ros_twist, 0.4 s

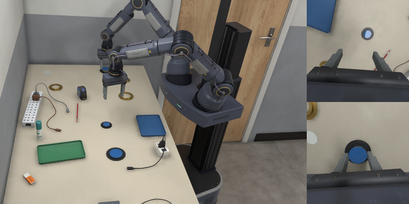R 355 -535 30, 0 0 -100, 97 -23 0, 49. L 528 -33 157, 0 0 -100, 100 0 0, 80. Base. Camera 1136 1227 1058, -47 -69 -55, -87 48 13

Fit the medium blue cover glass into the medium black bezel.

right_twist: {linear: {x: 0.001, y: 0.001, z: -0.024}, angular: {x: 0.00, y: 0.00, z: 0.00}}
right_gripper: {position: 0.045}
left_twist: {linear: {x: 0.000, y: 0.000, z: 0.000}, angular: {x: 0.00, y: 0.00, z: 0.00}}
left_gripper: {position: 0.080}
cmd_vel: {linear: {x: 0.000, y: 0.000}, angular: {z: 0.000}}
